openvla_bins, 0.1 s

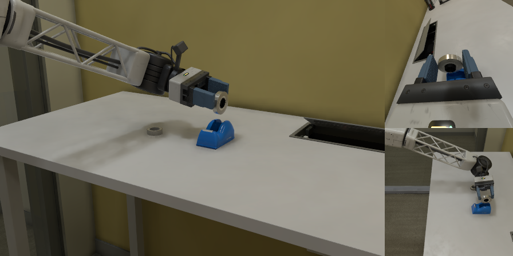R 56 -77 1034, 83 33 -45, -55 43 -72, 53. Camera 352, -2 -95 -30

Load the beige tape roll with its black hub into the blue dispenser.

127 130 130 121 127 128 113
